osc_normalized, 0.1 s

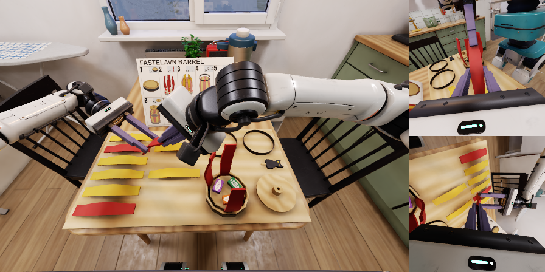R 405 103 231, 32 58 -75, 35 66 66, 5. L 440 165 174, -44 -82 -37, -88 47 0, 38. Base. Head 0 49. Camera 148 0 538, 66 0 -75, 0 -100 0

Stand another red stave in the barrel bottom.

[0.000, 0.000, 0.000, 0.000, 0.000, 0.000, 1.00, 0.000, 0.000, 0.000, 0.000, 0.000, 0.000, 0.10, 0.000, 0.000, 0.000, 0.000, 0.000]
